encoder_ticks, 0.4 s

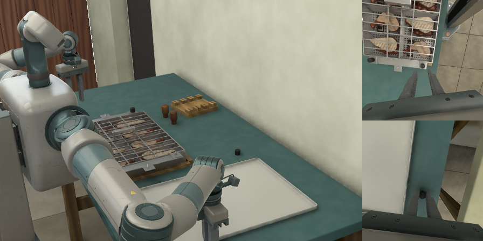R joints 113 99 -124 137 -101 85 47, 321 -480 27, 0 0 -100, -13 -99 0, 21. L joints 117 100 -100 129 -82 106 -52, 330 531 169, -1 0 -100, -99 -14 1, 34. Torso joints 770. Base. Camera -307 -1420 929, 46 79 -40, 85 -53 -5
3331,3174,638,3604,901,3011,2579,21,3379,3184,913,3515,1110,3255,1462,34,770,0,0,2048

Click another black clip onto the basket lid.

3380,3119,772,3629,1052,3126,2646,0,3379,3183,913,3513,1109,3254,1461,34,770,0,0,2048
